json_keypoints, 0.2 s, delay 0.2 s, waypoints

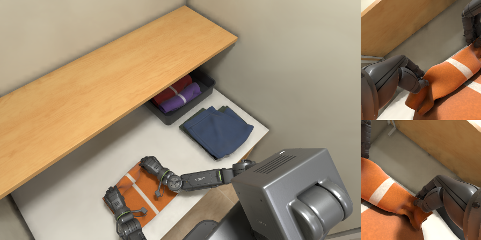R 547 7 62, 72 17 -67, 68 4 73, 0, tips 14 29 104, 18 41 105, 3 40 106, -10 38 102, -23 40 92. L 534 163 62, 72 -18 -67, -68 5 -73, 3, tips 15 -28 103, 18 -44 106, 3 -41 107, -11 -39 103, -23 -40 91. Base. Camera 130 185 1078, 39 -40 -83, -69 -73 3
{"right": {"points": [460.1, -13.1, 142.7, 539.7, 6.8, 54.5, 553.3, 7.6, 69.2], "thumb": [14.2, 28.7, 103.8], "index": [18.1, 40.8, 105.1], "middle": [3.1, 39.7, 106.4], "ring": [-10.1, 38.2, 102.1], "little": [-22.9, 39.9, 92.0]}, "left": {"points": [447.8, 184.3, 142.8, 526.1, 163.7, 53.6, 541.5, 162.5, 70.2], "thumb": [15.4, -27.6, 103.1], "index": [18.4, -44.5, 106.2], "middle": [2.6, -41.2, 107.2], "ring": [-10.6, -38.8, 102.8], "little": [-23.1, -39.6, 91.5]}, "base": [0.0, 0.0, 0.000]}

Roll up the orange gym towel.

{"right": {"points": [441.5, -10.9, 136.8, 520.6, 8.8, 48.1, 534.5, 9.5, 63.1], "thumb": [19.2, 68.1, 79.1], "index": [13.9, 16.1, 90.5], "middle": [5.0, 26.7, 97.8], "ring": [-10.0, 38.0, 102.0], "little": [-23.6, 39.6, 91.9]}, "left": {"points": [432.3, 182.4, 137.5, 510.8, 162.2, 48.5, 524.5, 161.2, 63.0], "thumb": [18.6, -65.8, 80.1], "index": [13.9, -16.3, 90.8], "middle": [4.7, -25.8, 97.9], "ring": [-10.3, -38.2, 102.0], "little": [-23.0, -39.5, 91.5]}, "base": [0.1, 0.0, 0.000]}
